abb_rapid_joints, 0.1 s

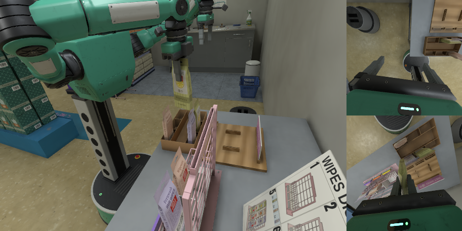R joints 120 29 -103 95 -64 87 73, 575 -93 350, 2 4 -100, 16 99 4, 16. L joints 121 63 -93 108 -69 108 -132, 497 350 393, 0 0 -100, 0 -100 0, 110. Torso joints 640. Base. Camera 875 -636 562, -46 72 -51, 87 49 -9
T_ROB_R: MoveAbsJ [119.6,28.8,-103.0,95.4,-64.2,87.2,72.8], vmax, fine, tool0;
T_ROB_R: g_MoveTo 16.3;
T_ROB_L: MoveAbsJ [120.6,62.6,-93.4,107.6,-68.8,108.1,-132.0], vmax, fine, tool0;
T_ROB_L: g_MoveTo 110.0;
Set_torso [639.5];
Set_base [0.0,0.0,0.0];

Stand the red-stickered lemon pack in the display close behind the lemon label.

T_ROB_R: MoveAbsJ [120.7,30.8,-105.3,93.4,-63.9,87.0,81.6], vmax, fine, tool0;
T_ROB_R: g_MoveTo 14.4;
T_ROB_L: MoveAbsJ [120.7,62.6,-93.3,107.6,-68.8,108.2,-132.0], vmax, fine, tool0;
Set_base [0.1,0.1,0.0];
